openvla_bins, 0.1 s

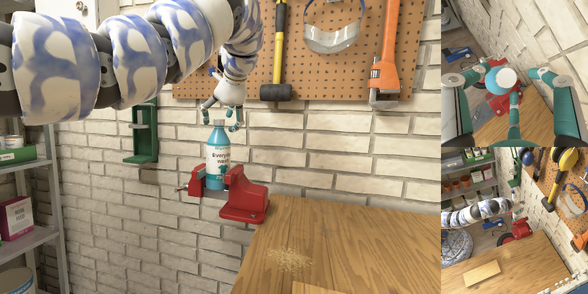R 12 -79 707, -15 62 77, 98 -2 21, 65, tips 0 -53 147, 29 19 146, -29 16 145. Camera 1171, 2 -99 -17

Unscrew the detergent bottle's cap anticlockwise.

128 128 127 127 147 131 130 128 131 128 127 127 128 128 128 128
